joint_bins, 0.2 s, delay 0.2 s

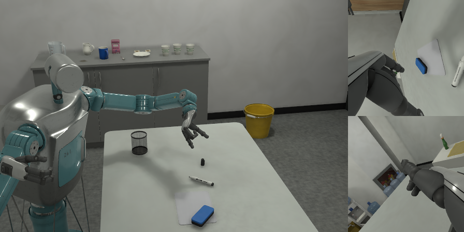R joints 10 51 82 130 -86 90 -97, 374 -444 1119, 65 72 -24, 73 -68 -5, 0, tips 64 95 80, 23 81 105, 5 84 111. L joints 82 41 -45 77 -77 67 75, 690 191 921, 70 -27 -66, 36 93 -1, 72, tips 15 12 123, 16 -105 124, 6 -44 75. Torso joints 155. Camera 1001 -1319 1724, -25 88 -40, 96 27 -1

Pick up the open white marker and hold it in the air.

128 128 128 128 128 128 128 0 128 128 128 128 128 128 128 128 128 135 122 112 123 125 128 143 191 128 128 128 128 128 128 128 128 128 128
